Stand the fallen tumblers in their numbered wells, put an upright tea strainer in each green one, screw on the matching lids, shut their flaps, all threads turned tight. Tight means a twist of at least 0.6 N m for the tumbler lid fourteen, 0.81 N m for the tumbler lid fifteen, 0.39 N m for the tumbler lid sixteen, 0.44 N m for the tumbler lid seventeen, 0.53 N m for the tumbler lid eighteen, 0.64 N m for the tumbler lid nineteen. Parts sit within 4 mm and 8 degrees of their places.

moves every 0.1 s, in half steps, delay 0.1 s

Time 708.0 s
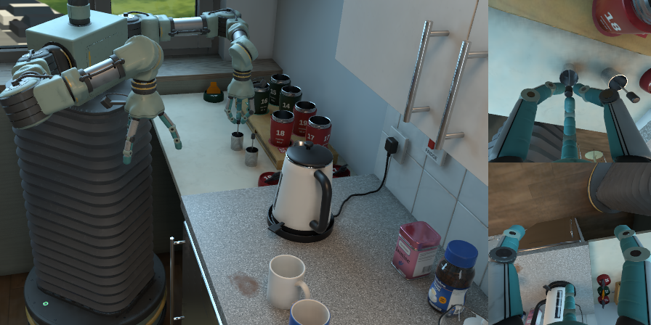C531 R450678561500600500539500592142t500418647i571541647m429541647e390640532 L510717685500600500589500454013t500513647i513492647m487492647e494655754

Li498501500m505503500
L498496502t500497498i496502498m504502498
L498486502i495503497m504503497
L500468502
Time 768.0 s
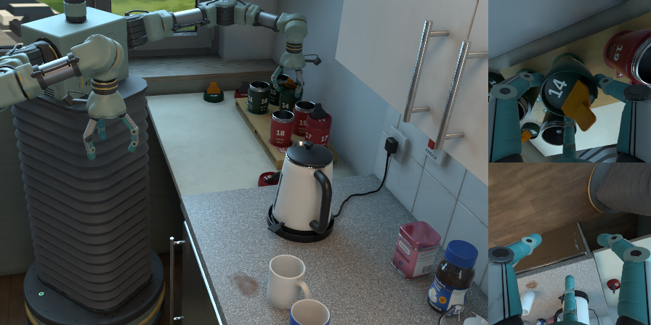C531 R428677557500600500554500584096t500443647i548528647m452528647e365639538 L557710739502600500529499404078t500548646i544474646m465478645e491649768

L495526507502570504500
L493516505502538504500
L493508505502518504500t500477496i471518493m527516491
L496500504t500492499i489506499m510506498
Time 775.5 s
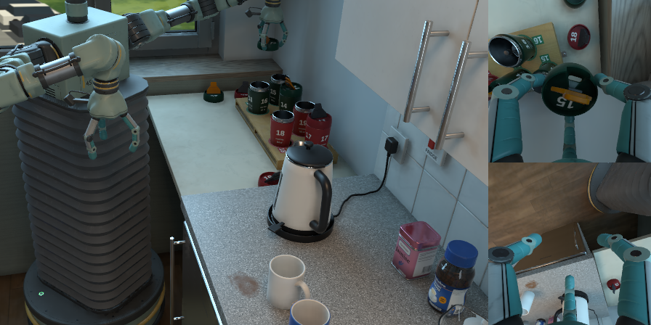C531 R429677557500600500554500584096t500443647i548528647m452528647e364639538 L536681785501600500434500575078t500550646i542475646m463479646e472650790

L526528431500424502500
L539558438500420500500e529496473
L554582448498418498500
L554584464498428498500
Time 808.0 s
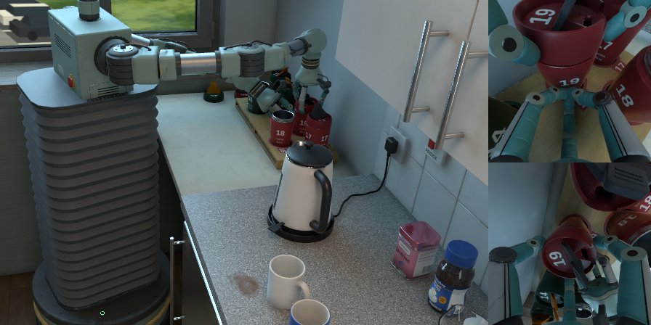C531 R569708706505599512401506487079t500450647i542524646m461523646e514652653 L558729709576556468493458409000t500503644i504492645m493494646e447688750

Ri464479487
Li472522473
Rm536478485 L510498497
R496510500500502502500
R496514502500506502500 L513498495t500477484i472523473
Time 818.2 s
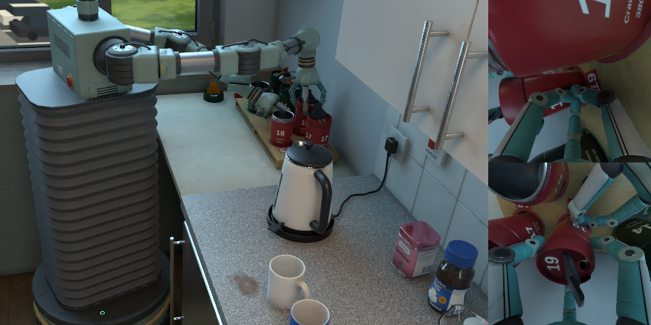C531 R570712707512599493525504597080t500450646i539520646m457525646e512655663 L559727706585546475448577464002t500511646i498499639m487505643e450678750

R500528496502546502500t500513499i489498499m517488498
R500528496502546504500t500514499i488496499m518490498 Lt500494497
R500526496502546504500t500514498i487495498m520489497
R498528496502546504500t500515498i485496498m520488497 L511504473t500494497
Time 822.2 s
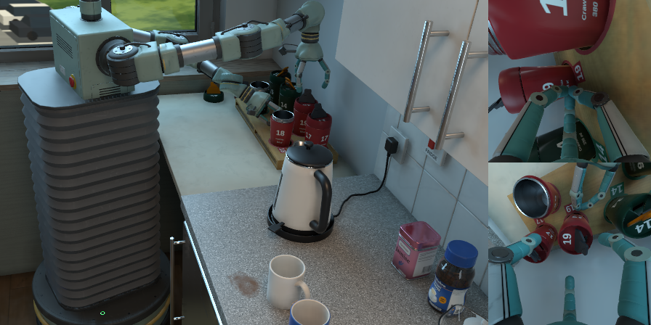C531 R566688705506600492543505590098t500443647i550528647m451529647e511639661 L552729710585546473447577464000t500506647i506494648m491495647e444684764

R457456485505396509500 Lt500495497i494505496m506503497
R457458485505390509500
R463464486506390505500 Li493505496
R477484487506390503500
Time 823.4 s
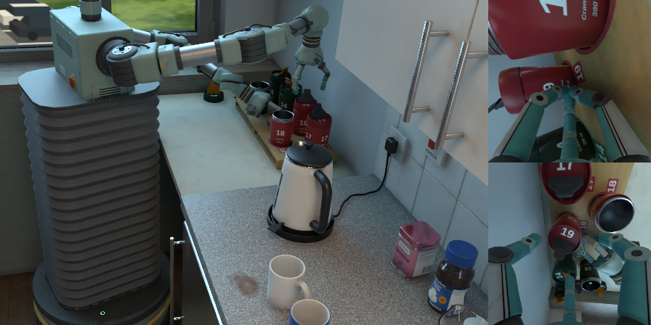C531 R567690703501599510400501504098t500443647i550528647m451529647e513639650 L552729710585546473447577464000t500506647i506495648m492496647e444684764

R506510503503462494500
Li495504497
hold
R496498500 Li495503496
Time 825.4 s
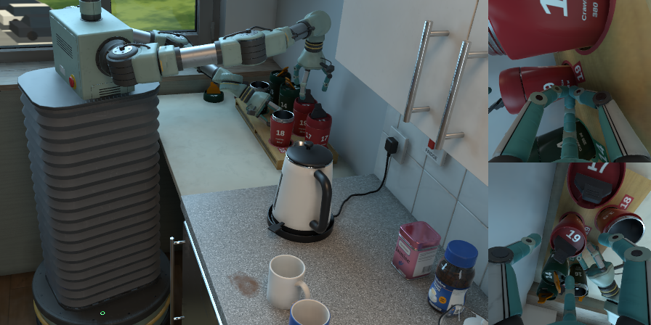C531 R568694704502599512401503487098t500443647i550528647m451529647e513642651 L552729710585546473447577464000t500507646i506495647m492496647e444684764

R497546508
R497546508t500502500i497499500m502498500
R495544509t500504500i495498500m504497500
R495542509t500504500m504497500 L498496500
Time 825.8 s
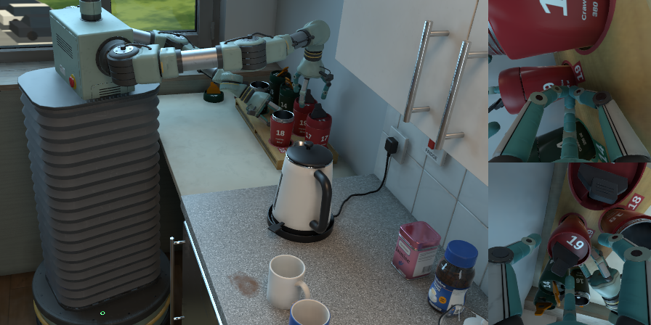C531 R569703705502599512401503487094t500445647i548527647m452528647e513647652 L552729710585546473447577464000t500507646i506495647m492496647e444684764

R495532507t500503500i495498500m504498500
R496520504t500502500i496497500m504498500 L500496500
R496508502i496497500m504498500 L506498497
Rt500503500i496497500m504498500 L515498494
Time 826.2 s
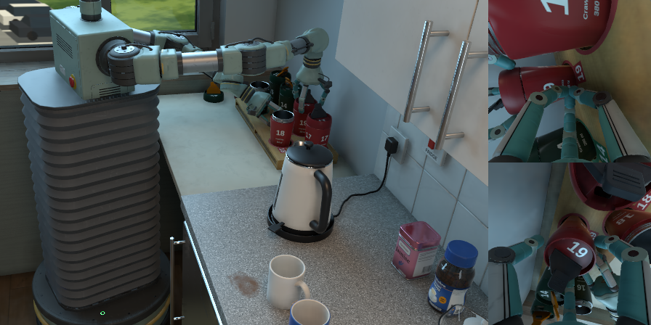C531 R569708706502599512401503487085t500448647i543525647m457525647e514650653 L552729710585546473447577464000t500507646i506495647m492496647e445684763

R496500500t500504500i499500500m504498500 L523496491m504502497
R498502498t500505500i500501500m504498500 L529496489
R498504498t500505500m501500500 L525496491
R496506500t500503500i495497500m503498500 L519498494
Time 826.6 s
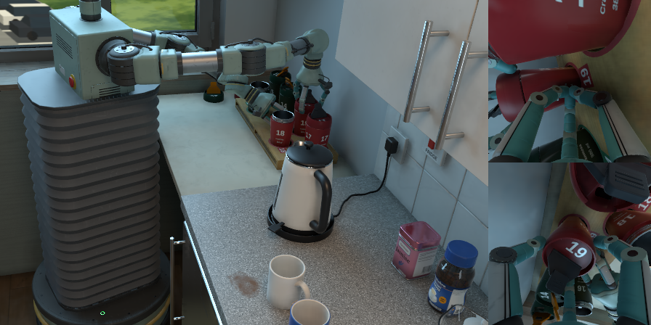C531 R569708706502599512401504487081t500451647i543525646m459523647e514650653 L557729708585546473447577464000t500508647i504498645m492498646e447682757

Rt500516497i479488496m518490496 L515498496
Rt500528493i466481489m531482489 Lt500495497i497498499m505499499
Rt500535490i461478485m536481485
Rt500532491i464479486m532483488
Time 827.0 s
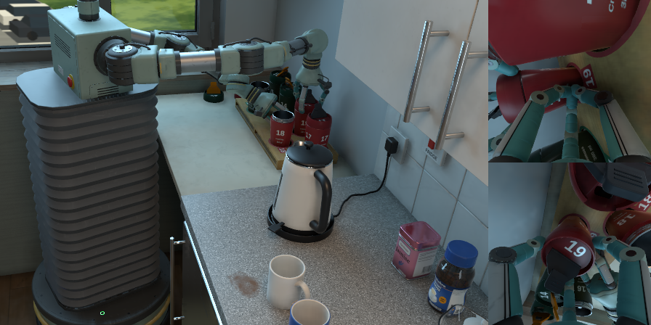C531 R569708706503599512401504487075t500452646i541523646m463520645e513650654 L558728708585545473447577464000t500510647i504499644m492500645e448681755

Lt500495497i498497500
Rt500531492i463478486m532483488 Li498496500
R496508498500502502500t500532491i463477485m533482487
R496510498500506502500 L511500493t500495498m504497500
R496512498500514502500 L511500491
R496516498500522502500 L514498487i498495501
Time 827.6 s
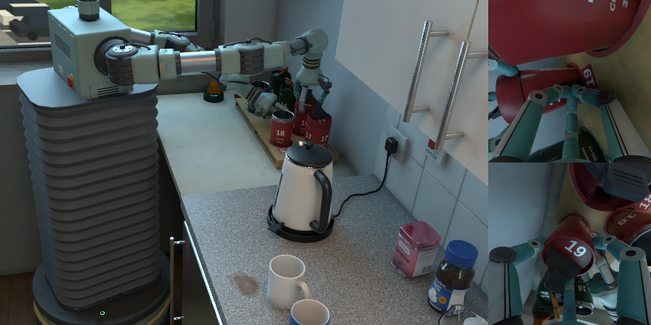C531 R569708706503599513401504490075t500453646i541523646m463521645e514651653 L558728708585545473447577464000t500510647i505500643m492501645e448681754

R496516500498532502500 L512496485t500495498m504496500
R496516500498540504500 L510494483
R496516498498544504500 L510494481t500495497m504495500
R496516498500544504500 L508494481i501495502
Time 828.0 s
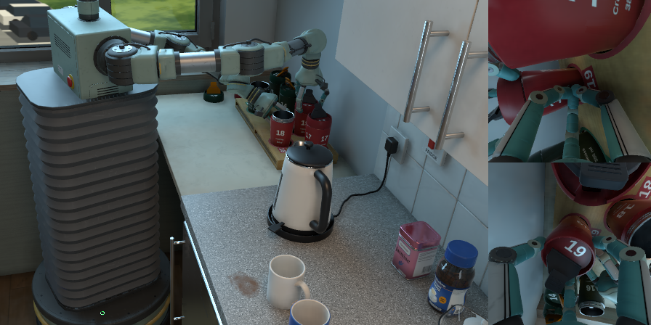C531 R569708707505599512401504509075t500453646i541523646m463521645e514651652 L558728708585546473447577464000t500511647i502500642m491502644e448681753

R496516498500546502500 L508494481
R496516498500546502500
R494516497500546502500 L506496481
R494516497500546504500 Lt500495498m505495500
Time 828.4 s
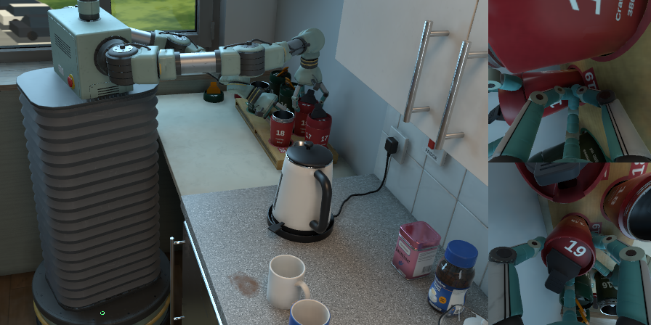C531 R569708707509599511407504536075t500452646i542522646m464522645e514651651 L558728707585546474447577464000t500511647i502500642m490502644e449681753

R496516498500548504500 Li503494503
R496516498500548504500t500531492i461480485m529480488 L506494481m505495500
R494516495500540504500
R494516495500530504500i458483485m526477489
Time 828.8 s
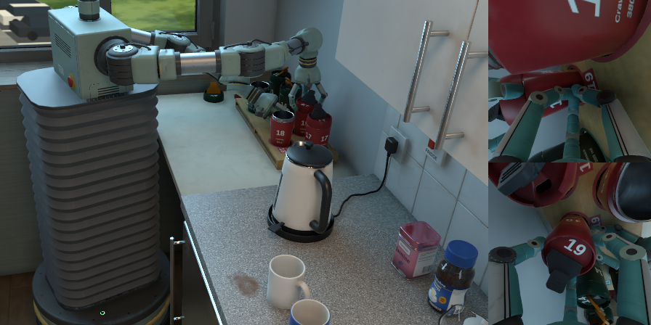C531 R569708707511599508419504559075t500452646i545519646m467523645e514651651 L558728707585546474447577464000t500511647i501499641m489502644e448681753

R494516495500524504500 Lt500496498
R500500496500498500500i457485485m525476489 L500500496500500500500
hold
hold
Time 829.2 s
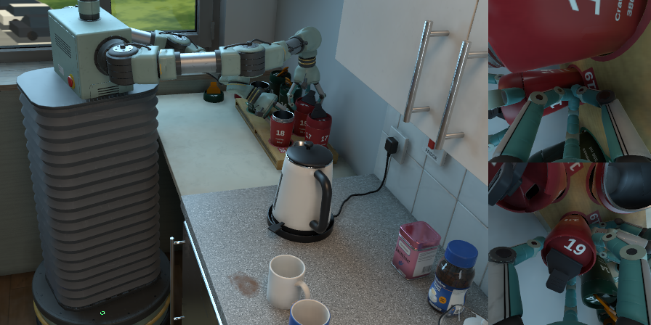C531 R569708707512599508422504563075t500452646i543521646m465521645e514651650 L558728707585546474447577464000t500510646i501498642m489501645e448681754

Rt501532492i460480485m529478488
hold
hold
hold
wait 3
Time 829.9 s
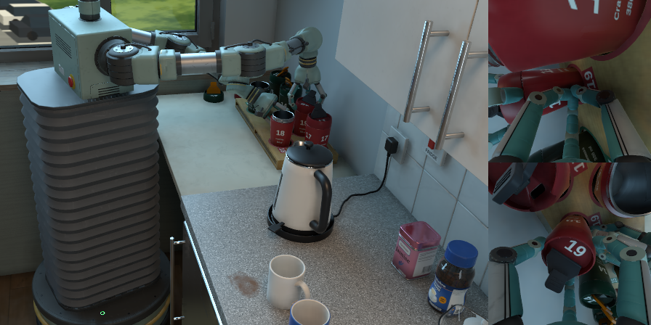C531 R569708707511599508421504561075t500453646i542522646m464521646e514651650 L558728707585546475447577464000t500510646i502498642m489500645e448681754

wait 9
Lm506497499
hold
Rt501532491i460479484m528478488
hold
hold
hold
Lt500496498
hold
Li503497503
hold
hold
Lm507497500
Rt501532491m527478489
Lm507497499
hold
hold
Li502496502
Lt500497498
hold
hold
hold
hold
Rt501532491i459478483m526479489
hold
hold
R498500500t501520496i474486493m517487495 L491496495t500497499i503496503m505498500
R496498500t500503500i495497500m503498500 L480492500t500504501i509492505m499493502
Rt500499500i501500500m500501500 L459482507t500503500i508494504m500493501
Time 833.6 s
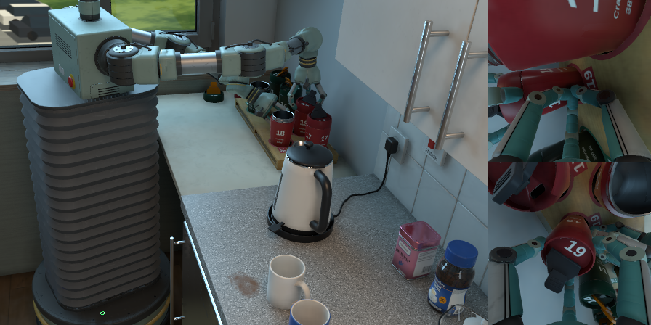C531 R569708707511599508421504561076t500453646i541523646m462521646e514651650 L557728707585546475447577464001t500510646i503496643m490499646e448682756

R494496497t500497500i503500500m499501500 L439470521498500502500t500502500i506496503
Rt500497500i503500500m498501500 L436448529487494505500
Rt500494500i505502500m493504500 L448430530471486511500t500500501i501501501
R494498499t500492500i508504500m488507500 L469412525447474520500t500499500i500502500
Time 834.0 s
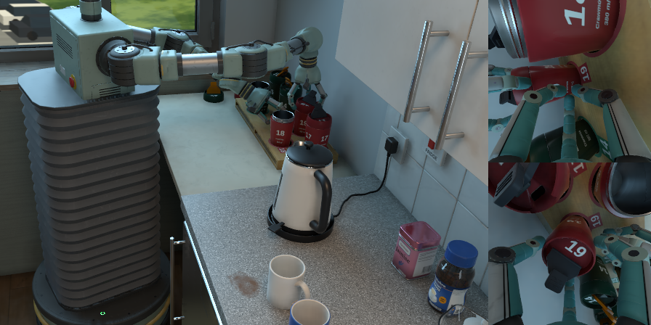C531 R569708707511599508422504562082t500449646i544525646m460523646e514650650 L548722711585547474447574460009t500512646i510491646m489493647e443679769

R494496499t500495500i506504500m490506500 L486400520428464528500t500500499i498503498m505503498
R494488499i503502500m495503500 L494392519411456536500t500490494i487509490m516510490
R494474499i500501500 L494390521403450541500t500498500i498502500m503503500
R492452499m501500500 L493390523398446543500t500501502i502499502m500500502
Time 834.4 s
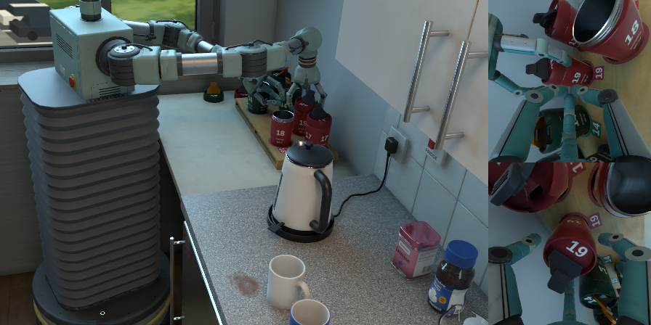C531 R569707707511599508422504562099t500443646i550528646m450528646e514650649 L546705715582550471450537421000t500509644i507496643m495497644e441674775

R488434499 L493392525400444545500t500501502i502498503m500500502
R486418500500498500500 L491412539400442547500t500498501i499500501m503501501
R486414502500492500500 L489436557404444547500t500497500i498501500
R488408517500474498500 L487478577410446544500t500496500i497502500m503502500
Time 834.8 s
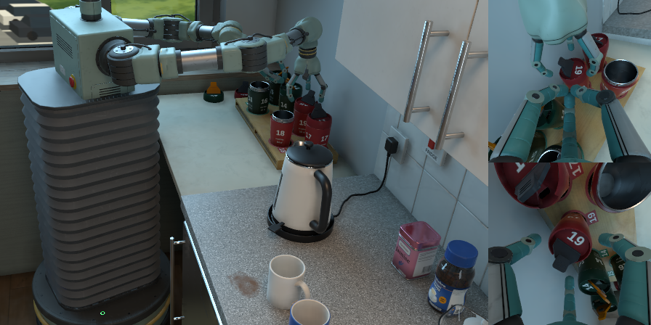C531 R568696706511599508421504562098t500443646i550529646m451529646e513642649 L545688720578553467481470407002t500510647i509494647m494496647e441671777

R488410531500452496500 L486508587423452539500t500495500i496502500
R488420551501422492500 L487528577442464530500i495502500
R488438565501400488500 L489530557463476520500t500496498i495503497m506504496
R487464581502392484500 L493520529481488510500t500495497i494503496
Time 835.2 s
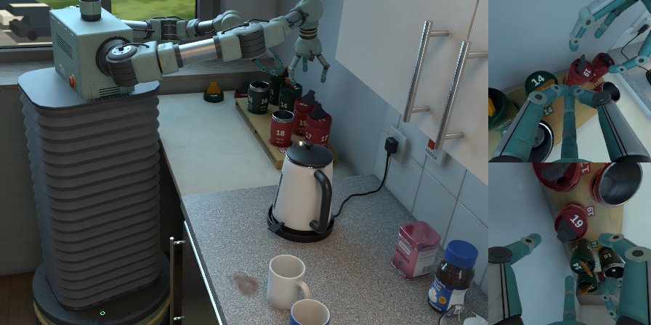C531 R567681713511599512406506532098t500443646i550529646m451529646e510634657 L543689734575555463517431429000t500507648i507495648m494496648e436677782

R486490585502400484500 L495508511
R488520569502424486500 Li494503497m507504496
R491538545501450490500
R494532519501474494500
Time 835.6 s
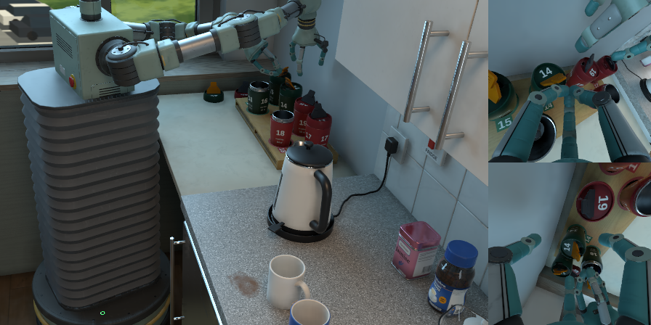C531 R565680727510598519404514477098t500443646i550529646m451529646e508636668 L543691737574556463521428434000t500507647i507495647m494496648e436679782

R493516507
R492502499
hold
Lm506504497
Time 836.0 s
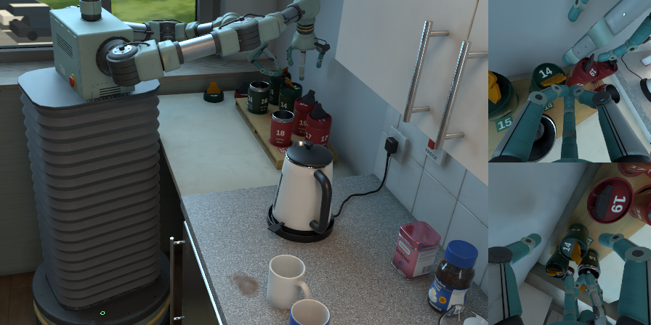C531 R565684729510597520406516469098t500443646i550529646m451529646e508637668 L543691737574556463521428434000t500507647i507495647m494496648e436679782

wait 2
Li495503497
L496496502t500496497m506503496
hold
Lt500496498
Lt500496498
hold
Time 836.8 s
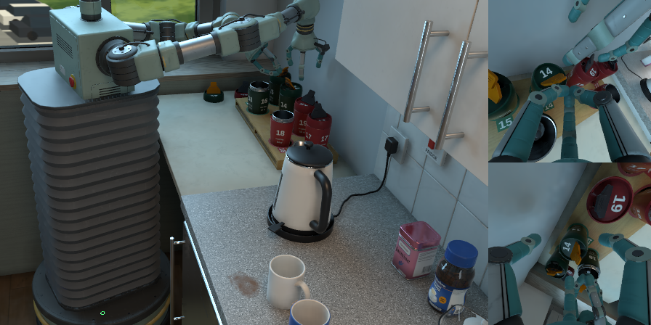C531 R565684729510597520406516469098t500443646i550529646m451529646e508637668 L543691737574556463521428434000t500507647i507496647m494496647e436678782

hold
B500503505
B500512519
Lm505503497 B500524537
Lt500497498 B499531547
Li496503497 B499531546
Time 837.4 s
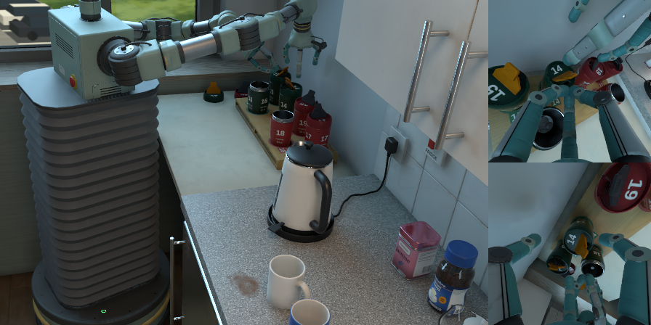C531 R559684745508597522408516463098t500443646i550529646m451529646e504637686 L536691752577556469526429435000t500507647i507496647m494496647e421679794

B499522533
hold
hold
L517500474
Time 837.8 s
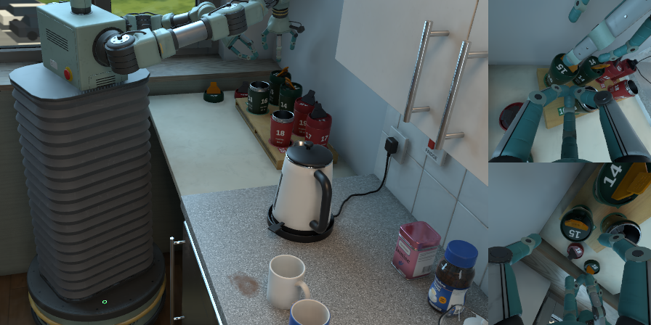C531 R545683769508598520412516456098t500443646i550529646m451529646e500637697 L522691773579555474530427438000t500508646i507496647m494496647e412678799

hold
hold
hold
hold
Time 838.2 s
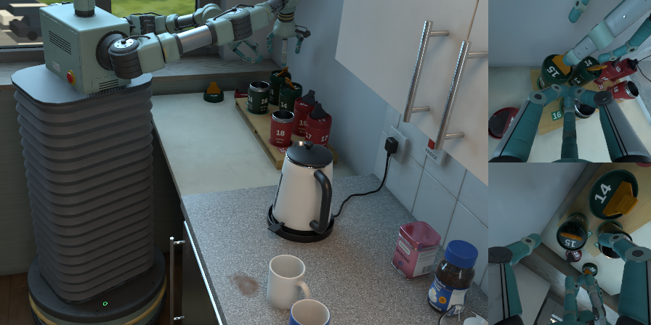C531 R549684764507597522411516456098t500443646i550529646m451529646e500637697 L526691769579556474531428437000t500508646i507496646m494496647e412679799

hold
hold
Lm505502497
hold
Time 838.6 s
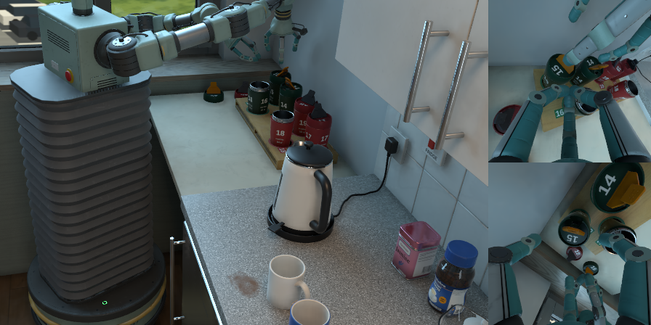C531 R548684765507597521412516456098t500443646i550529646m451529646e500637697 L525691770579556474530428438000t500508646i507496646m494496647e412678799

hold
R494510499 L468480494
R496524500 L451468486
R498538496 L463478486t500497498
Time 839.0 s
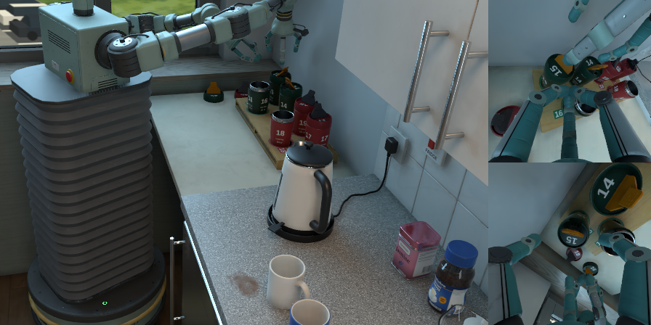C531 R548685765507597521412516456098t500443646i550529646m451529646e501638697 L523690769579556474531428438000t500508646i507496646m494496647e410678801

R498538496 L499508492
R498528496 L526562503
L537608508
L539638513
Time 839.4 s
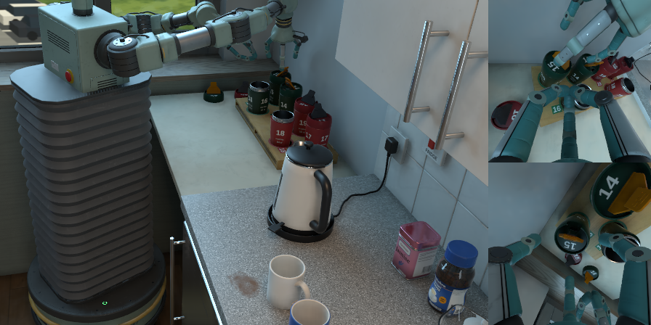C531 R549691765507597522412516456098t500443646i550529646m451529646e502642696 L523694768579556474531428438000t500508646i507496646m494496647e411682799

L537640512
L533628512
L527610509
L519580506
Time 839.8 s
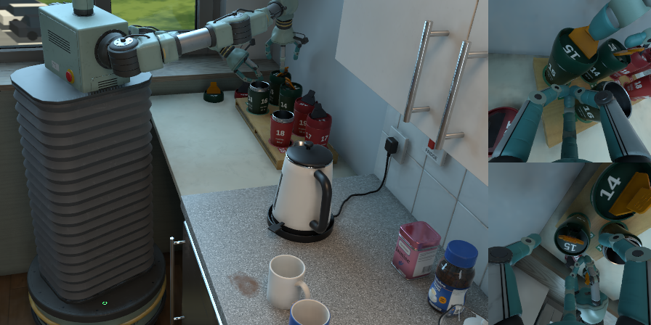C531 R549692765507597522412516456098t500443646i550529646m451529646e502641696 L530719771579556474530428438000t500508646i507496646m494496647e413693790

L512552503
L504524502502498500500
hold
Lm504502498
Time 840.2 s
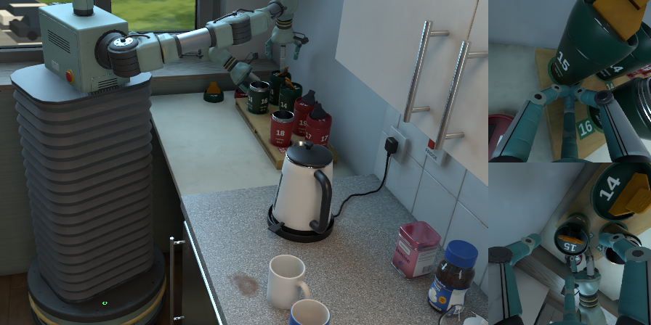C531 R549691765507597522412516456098t500443646i550529646m451529646e502641696 L533729772579556475531428438000t500508646i507496646m494496647e415695786

Li496502498
hold
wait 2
R492498497 L494494497
R493498495
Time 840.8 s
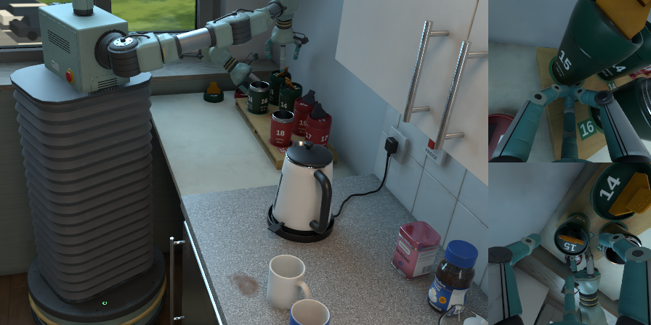C531 R549692765507597522412516456098t500443646i550529646m451529646e502641696 L533729772579556475531429437000t500508646i507496646m494496647e415695786

L494494497
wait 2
Li497503498
hold
R494502499
R494508501
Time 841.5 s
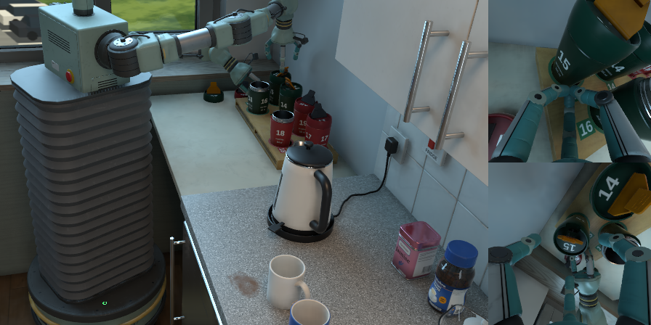C531 R549692765507597522412516456098t500443646i550529646m451529646e502642695 L533729771579556475531429437000t500508646i507496646m494496647e415695787

R494522503
R495534506 L494496497i496502498
R495544507
R495548507
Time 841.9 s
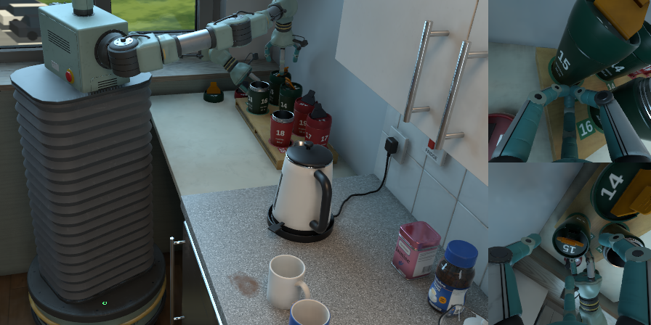C531 R549696766507597522412516456098t500443646i550529646m451529646e502645696 L533728771579556475531429437000t500508646i507496646m494496647e415695787

R497546508t500505500i495497500m505497500
R497542506
R498534504i495497500m505497500
R496524502i495497500m505497500 L496496498
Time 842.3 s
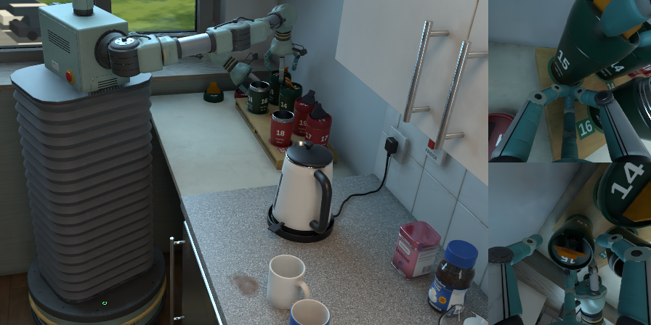C531 R549705767507597521412516456089t500447646i546527646m455526646e502650698 L533729771579556475531429437000t500508646i507496646m494496647e415695787

R496512502t500502500i495497500m505497500 L504496496
Rt500505500i495497500m505497500 L513496493
R496500500i500500501m500500501 L523494491
R496504500t500505500m499501500 L528496487
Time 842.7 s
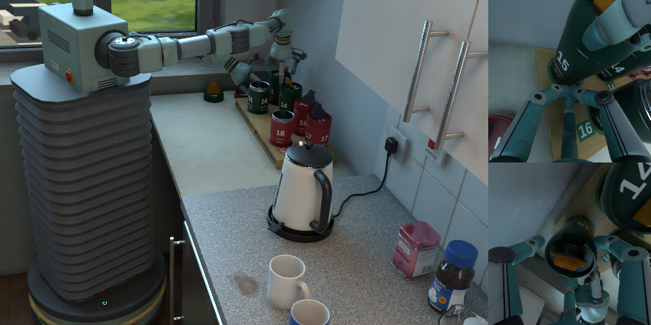C531 R550707768507597522412516456082t500451646i543524646m458524646e501651699 L534729771579556475531428437000t500508646i507496646m494496647e418694784

R498506500t500505500 L525496489
R496506500t500501500i498500500m502499500 L519496490
Rt500512498i484491497m516491497 L517496490t500490495i485511490m517511488
Rt500524495i470483492m530483492 Lt500481488i474518478m529518475
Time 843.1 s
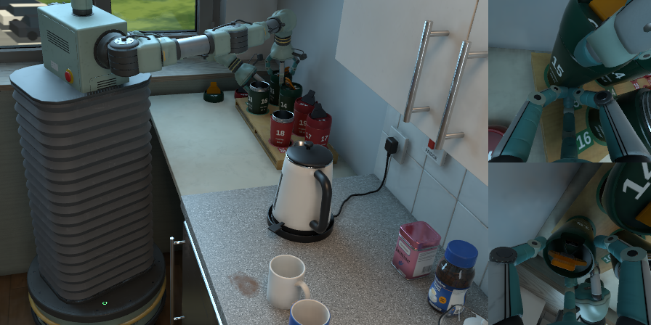C531 R550708768508597522412517456082t500452646i543525647m458524647e500652701 L537728770579556475532428438000t500504644i505493646m493494648e421691780

Rt500534490i462478485m537479485 L515498492500500498500t500477484i469522470m534522466
Ri463479486 L513498493m534522467
Rt500532491i464478486m536480486 Lt500479486i471523471m535522467
hold
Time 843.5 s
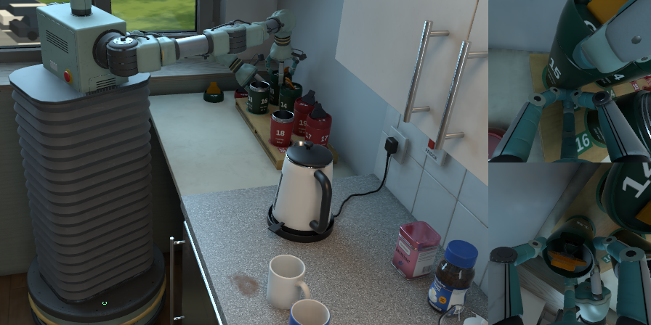C531 R550708768507597522412516456076t500454646i540524646m461523646e500652701 L538728769579556475531428438000t500500642i503492645m494494647e422691779

R498504498 Li471524471
R498506498500504500500 L513498493
R498508498500512500500 L515498492t500479486i470524471
R498512498500520500500 L517498488
